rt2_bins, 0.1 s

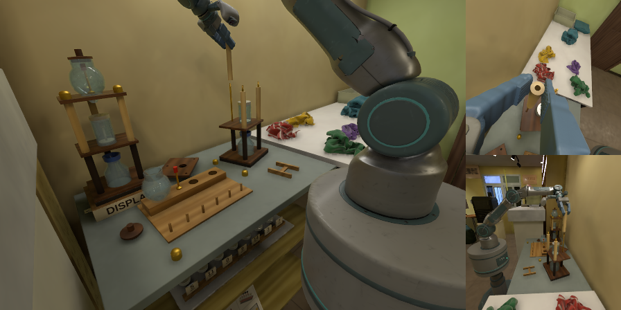R 736 91 511, 36 -67 -64, -88 -48 0, 21. Base. Camera -227 411 453, 87 -27 -41, -32 -95 -6

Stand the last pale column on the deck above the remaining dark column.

0 128 128 126 128 128 128 225 128 128 128
